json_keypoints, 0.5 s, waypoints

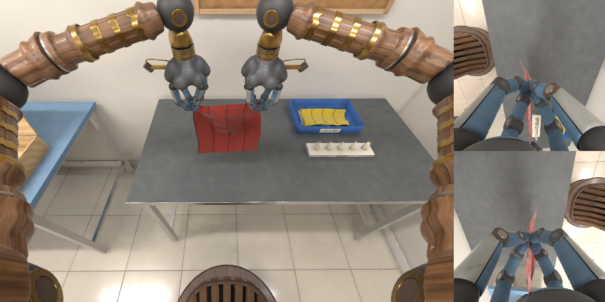R 654 -106 1199, 8 -1 -100, -71 70 -6, 2, tips 0 -11 177, 11 1 176, 1 10 177, -11 -3 177. L 653 116 1199, 7 -1 -100, 70 71 4, 0, tips 0 10 182, 11 1 176, 1 -7 182, -11 2 176. Base. Head 0 52. Camera 112 2 1639, 61 0 -79, 0 -100 0
{"right": {"points": [644.6, -105.6, 1318.6, 661.5, -114.2, 1199.5, 645.9, -98.6, 1198.3], "thumb": [0.0, -11.4, 176.5], "index": [10.7, 0.6, 175.8], "middle": [0.8, 10.3, 176.5], "ring": [-11.4, -2.5, 176.9]}, "left": {"points": [644.6, 116.6, 1318.6, 659.9, 123.0, 1199.4, 645.8, 108.8, 1198.5], "thumb": [0.0, 9.7, 181.6], "index": [11.4, 0.8, 175.9], "middle": [1.4, -7.4, 182.5], "ring": [-11.0, 2.2, 176.1]}, "base": [0.0, 0.0, 0.000], "head": [0.002, 0.909]}

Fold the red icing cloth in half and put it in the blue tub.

{"right": {"points": [644.9, -107.0, 1318.5, 661.1, -114.9, 1199.4, 646.7, -100.5, 1198.2], "thumb": [0.0, 3.8, 166.8], "index": [-12.4, 0.4, 160.0], "middle": [0.2, -13.8, 160.1], "ring": [13.3, -0.2, 160.1]}, "left": {"points": [644.9, 115.3, 1318.7, 660.0, 121.9, 1199.4, 646.0, 107.7, 1198.5], "thumb": [0.0, -17.1, 164.2], "index": [-12.0, 0.2, 160.8], "middle": [-0.5, 31.6, 157.3], "ring": [12.2, 0.4, 160.0]}, "base": [94.0, -106.5, 0.006]}
